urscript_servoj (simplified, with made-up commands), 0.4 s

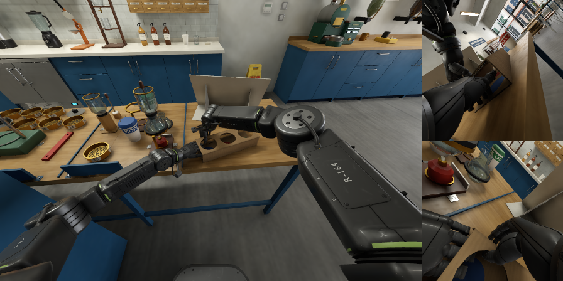R joints 93 3 -117 57 -92 45 -139, 644 34 842, -11 -3 -99, 93 35 -11, 22, tips 15 28 105, 18 61 107, 3 63 107, -11 60 103, -23 60 92. L joints 41 39 -60 92 60 -22 -12, 580 69 788, 37 -31 -88, -55 69 -47, 0, tips 54 -80 67, 19 -68 89, 4 -71 93, -11 -66 89, -26 -58 77. Torso joints 655. Base. Head 0 44. Camera 132 1 1329, 72 0 -69, 0 -100 0
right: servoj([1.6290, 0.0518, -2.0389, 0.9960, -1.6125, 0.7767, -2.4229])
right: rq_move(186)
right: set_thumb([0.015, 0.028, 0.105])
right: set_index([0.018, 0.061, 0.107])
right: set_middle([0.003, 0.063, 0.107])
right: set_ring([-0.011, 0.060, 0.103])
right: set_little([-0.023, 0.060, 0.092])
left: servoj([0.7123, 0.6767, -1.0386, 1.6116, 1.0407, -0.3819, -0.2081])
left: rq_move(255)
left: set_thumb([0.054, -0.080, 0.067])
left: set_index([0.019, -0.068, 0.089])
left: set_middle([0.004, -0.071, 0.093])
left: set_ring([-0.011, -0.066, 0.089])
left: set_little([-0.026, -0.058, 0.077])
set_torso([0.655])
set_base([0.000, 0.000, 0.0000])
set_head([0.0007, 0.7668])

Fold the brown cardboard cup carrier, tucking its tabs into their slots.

right: servoj([1.6245, 0.0438, -2.0352, 0.9761, -1.6020, 0.7864, -2.4364])
right: rq_move(239)
right: set_thumb([0.017, 0.040, 0.102])
right: set_index([0.018, 0.052, 0.106])
right: set_middle([0.003, 0.053, 0.105])
right: set_ring([-0.010, 0.052, 0.102])
right: set_little([-0.023, 0.057, 0.092])
left: servoj([0.7193, 0.6638, -1.0493, 1.5912, 1.0403, -0.3967, -0.2129])
left: set_middle([0.004, -0.073, 0.098])
left: set_ring([-0.011, -0.066, 0.090])
set_base([0.000, 0.000, -0.0002])
set_head([0.0019, 0.7666])
